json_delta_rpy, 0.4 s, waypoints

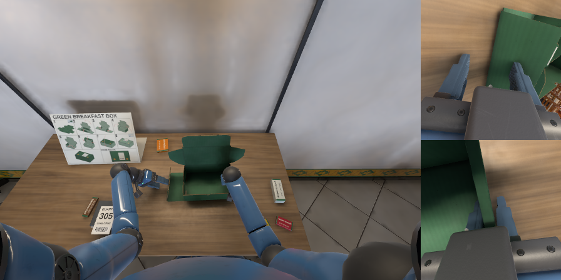R 491 -111 23, 30 -10 -95, 3 -99 11, 19. L 473 253 39, 9 -62 -78, 3 -78 63, 61. Base. Camera 104 0 880, 62 0 -79, 0 -100 0

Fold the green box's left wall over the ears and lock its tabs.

{"right": {"position": {"x": 0.2, "y": 1.4, "z": -4.2}, "rotation": {"roll": -0.1, "pitch": -0.4, "yaw": -0.1}, "grip": 0.20}, "left": {"position": {"x": 5.8, "y": -36.7, "z": 8.9}, "rotation": {"roll": -15.1, "pitch": -2.8, "yaw": 2.7}}, "base": {"forward": 0.1, "left": 0.4, "turn_left": 0.1}}
